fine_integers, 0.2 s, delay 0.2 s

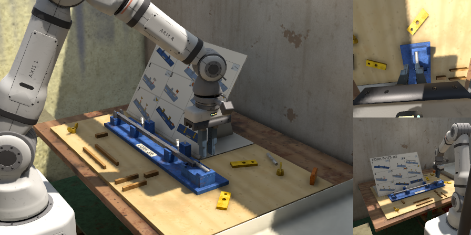R 496 -179 97, 0 0 -100, -100 4 0, 15. Base. Camera -189 -1070 632, 51 77 -37, 83 -56 0
49643,-17874,9672,21716,-22641,-42,1548,0,0,0

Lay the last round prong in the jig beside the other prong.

58713,-18418,9715,19863,-24268,-60,2980,-20,-3,3
